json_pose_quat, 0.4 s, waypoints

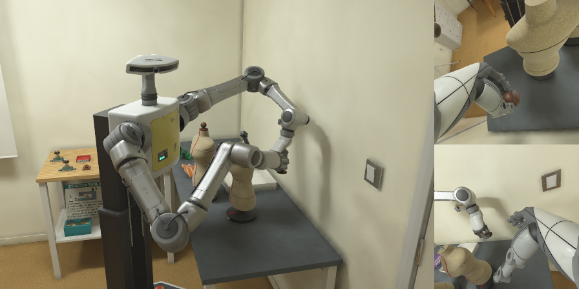R 535 43 433, -41 72 -56, 87 49 0, 104, tips 8 -18 129, 25 121 130, 6 121 131, -11 121 127. L 538 314 311, 21 29 -94, 54 76 35, 23, tips 15 -28 134, 25 -66 135, 6 -68 135, -11 -46 60. Base. Camera 893 -1259 985, -37 86 -34, 92 39 0
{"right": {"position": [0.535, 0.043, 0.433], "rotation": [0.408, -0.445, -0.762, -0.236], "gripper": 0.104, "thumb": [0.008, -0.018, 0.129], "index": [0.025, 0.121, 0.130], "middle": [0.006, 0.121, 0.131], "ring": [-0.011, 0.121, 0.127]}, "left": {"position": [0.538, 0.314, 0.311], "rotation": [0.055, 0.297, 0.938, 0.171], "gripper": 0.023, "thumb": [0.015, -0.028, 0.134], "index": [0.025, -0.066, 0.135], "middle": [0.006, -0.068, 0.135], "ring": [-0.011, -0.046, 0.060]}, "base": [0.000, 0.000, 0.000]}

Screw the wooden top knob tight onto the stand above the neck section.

{"right": {"position": [0.502, 0.107, 0.356], "rotation": [0.482, -0.400, -0.735, -0.260], "thumb": [0.008, -0.019, 0.128], "index": [0.025, 0.120, 0.131]}, "left": {"position": [0.523, 0.324, 0.336], "rotation": [0.028, 0.150, 0.972, 0.177], "gripper": 0.009, "thumb": [0.013, -0.042, 0.130], "index": [0.024, -0.060, 0.133], "middle": [0.006, -0.062, 0.133]}}
